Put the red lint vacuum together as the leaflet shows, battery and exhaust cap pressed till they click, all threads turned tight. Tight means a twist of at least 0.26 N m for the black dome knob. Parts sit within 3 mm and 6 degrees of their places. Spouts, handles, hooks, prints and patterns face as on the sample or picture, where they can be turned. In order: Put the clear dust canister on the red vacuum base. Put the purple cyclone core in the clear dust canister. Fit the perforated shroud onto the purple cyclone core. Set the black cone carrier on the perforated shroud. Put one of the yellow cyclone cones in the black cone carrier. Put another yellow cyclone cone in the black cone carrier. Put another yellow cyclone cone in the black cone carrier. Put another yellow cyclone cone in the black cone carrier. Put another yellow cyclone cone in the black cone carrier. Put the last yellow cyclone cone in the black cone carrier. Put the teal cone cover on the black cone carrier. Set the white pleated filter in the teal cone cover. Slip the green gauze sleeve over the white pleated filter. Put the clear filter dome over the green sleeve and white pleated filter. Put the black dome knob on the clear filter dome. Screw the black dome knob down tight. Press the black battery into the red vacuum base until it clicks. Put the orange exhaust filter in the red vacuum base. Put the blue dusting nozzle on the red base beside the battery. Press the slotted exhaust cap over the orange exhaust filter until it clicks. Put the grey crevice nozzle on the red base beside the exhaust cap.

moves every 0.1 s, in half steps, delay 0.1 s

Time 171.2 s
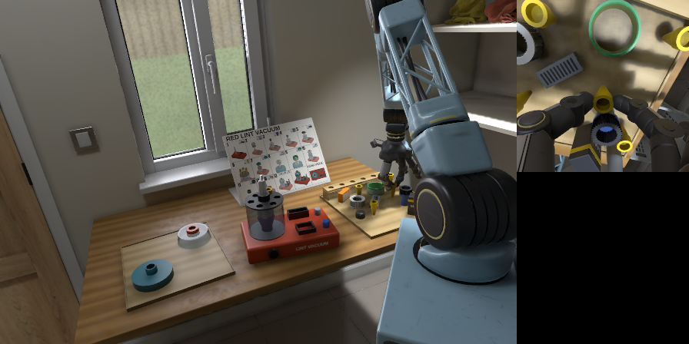C523 R612652548500600500583500555020t500477676i530613666m500521678r470611668e580499477

R421446457i500492505m500486495r500495503
R414446454498498501500i500492505r500494503
R413446452498498501500i500492504r500496502
R411448453r500496502
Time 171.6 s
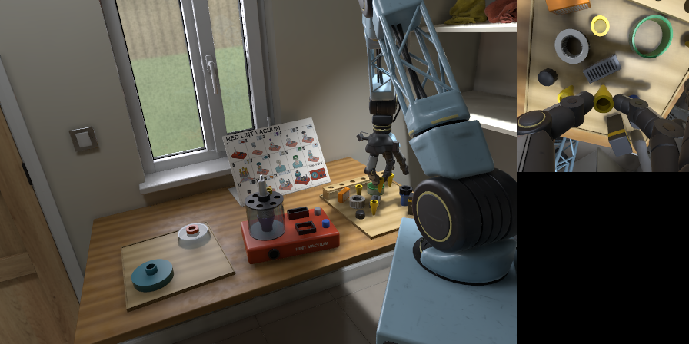C523 R596641539500600500583500556020t500477676i530604672m500521678r470603672e572489465

R408448452498498501500i500496502r500495502
R410448451498496501500i500495502
R411450453
R408452452r500496502
